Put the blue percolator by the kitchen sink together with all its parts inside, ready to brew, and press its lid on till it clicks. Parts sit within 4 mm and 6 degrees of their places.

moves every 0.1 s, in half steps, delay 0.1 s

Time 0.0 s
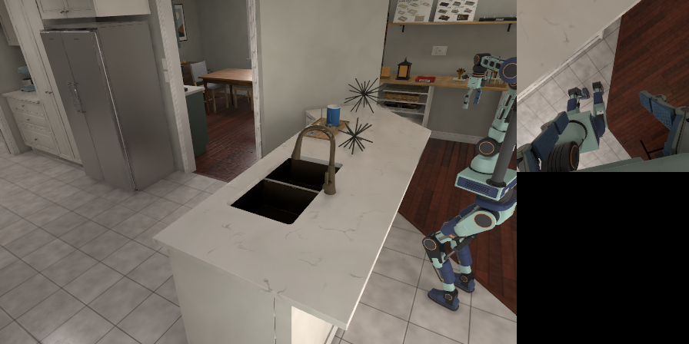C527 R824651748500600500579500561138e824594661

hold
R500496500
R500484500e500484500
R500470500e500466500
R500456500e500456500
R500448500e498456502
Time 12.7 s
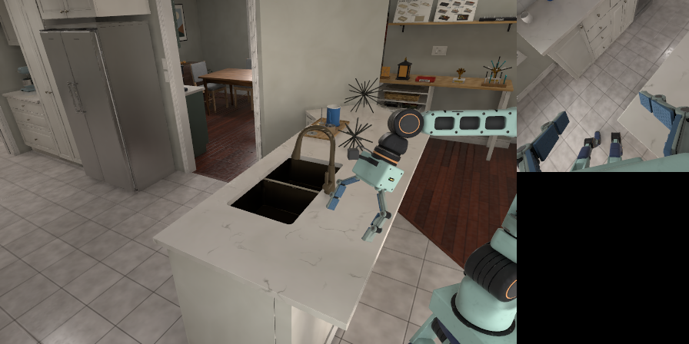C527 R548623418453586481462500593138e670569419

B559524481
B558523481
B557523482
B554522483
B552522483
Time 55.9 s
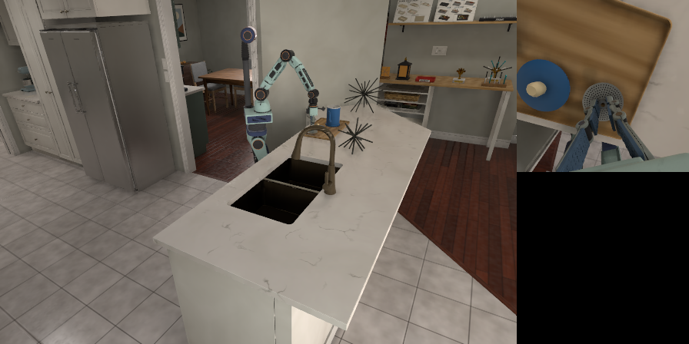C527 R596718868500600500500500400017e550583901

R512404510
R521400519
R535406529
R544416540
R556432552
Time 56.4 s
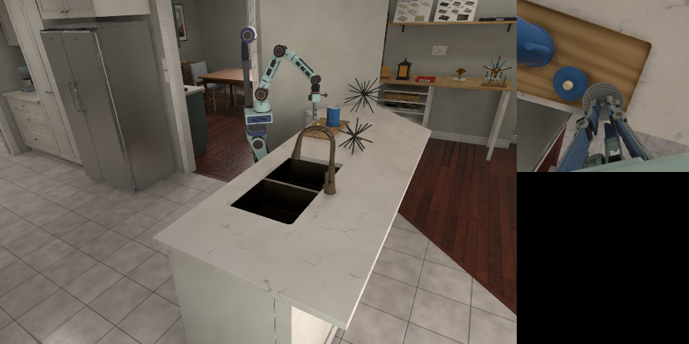C527 R602693873500600500500500400017e538574907

R564446559
R571460565
R573472567
R577480569
R577486571
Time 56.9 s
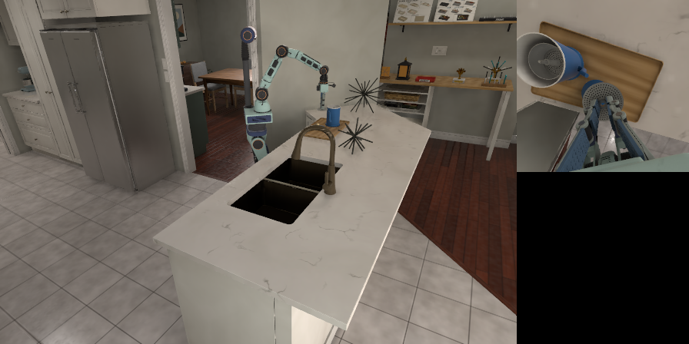C527 R620680890499600500500500400017e542576912

R575490569e549532530
R577488571
R575490569
R570496563
R552504548
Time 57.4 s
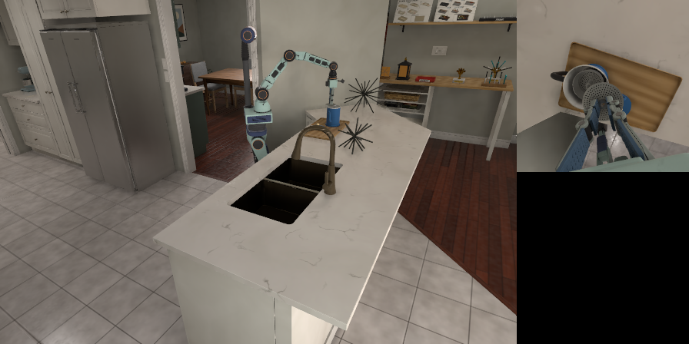C527 R641677909499600500500500400017e556586920

R535508531
R516506513
R504502502
hold
hold
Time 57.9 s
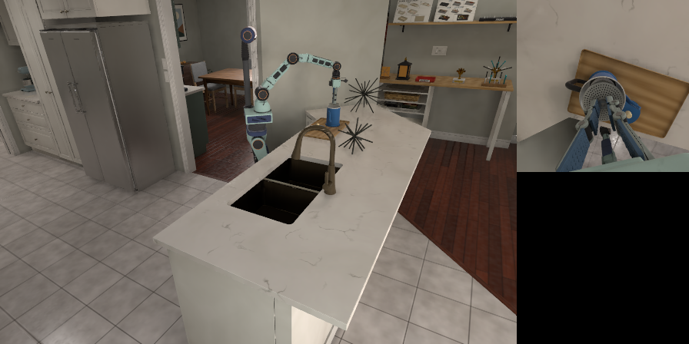C527 R648678915500600500500500400017e562592922

R500514500
R500528502
R500530502
R500526502
R500526500
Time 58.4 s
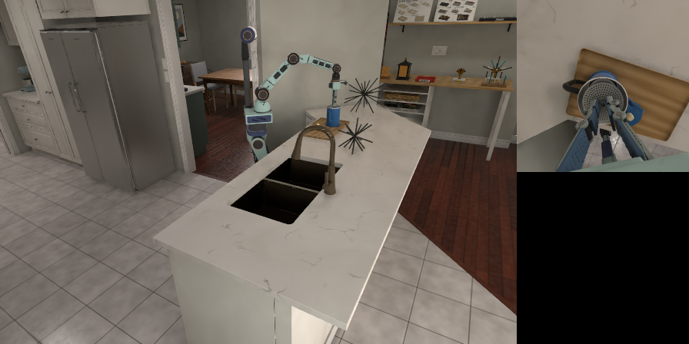C527 R647683915500600500500500400017e563592922

R500528500
R500526500
R500520500
R500512500
hold
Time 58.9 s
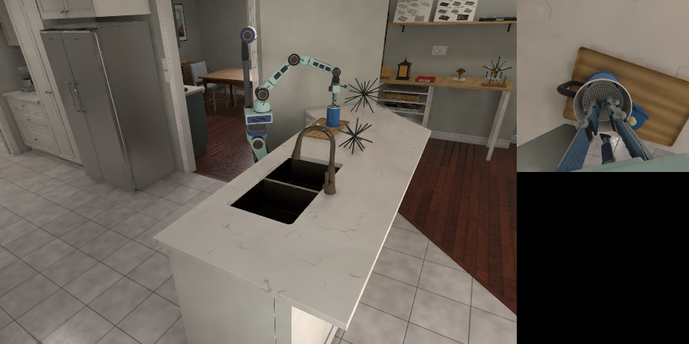C527 R647690915500600500500500400017e564594922

hold
R500500500500500500517
hold
hold
hold
hold
